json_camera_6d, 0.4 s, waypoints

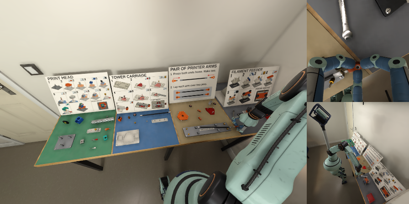R 606 181 736, 0 64 77, 49 67 -56, 12, tips 0 -14 132, 12 7 133, -12 6 132. Base. Head -8 50. Camera 696, 0 -64 -77
{"arm": {"position": [0.606, 0.181, 0.736], "rotation": [0.870, -0.381, 0.313, 0.493, 0.669, -0.556], "gripper": 0.012, "thumb": [0.000, -0.014, 0.132], "index": [0.012, 0.007, 0.133], "middle": [-0.012, 0.006, 0.132]}, "base": [0.000, 0.000, 0.000], "head": [-0.138, 0.873]}

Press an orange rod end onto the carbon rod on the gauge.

{"arm": {"position": [0.599, 0.187, 0.741], "rotation": [0.867, -0.385, 0.317, 0.499, 0.666, -0.554], "gripper": 0.000, "thumb": [0.000, -0.013, 0.132], "index": [0.010, 0.006, 0.132], "middle": [-0.010, 0.005, 0.131]}, "base": [0.000, 0.000, 0.000], "head": [-0.135, 0.874]}
